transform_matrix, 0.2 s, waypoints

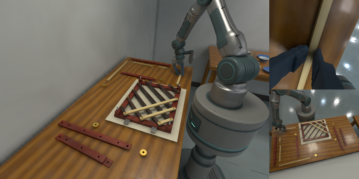R 103 -459 12, -25 11 -96, -87 40 28, 14. Base. Camera 522 604 576, -3 -83 -56, -100 2 2
matrix: -0.417 -0.873 -0.254 0.103 -0.909 0.402 0.111 -0.459 0.005 0.277 -0.961 0.012; gripper: 0.014
base: 0.000 0.000 0.000

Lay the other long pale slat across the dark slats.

matrix: -0.417 -0.872 -0.257 0.102 -0.909 0.402 0.112 -0.458 0.006 0.280 -0.960 0.010; gripper: 0.009
base: 0.000 -0.001 0.000
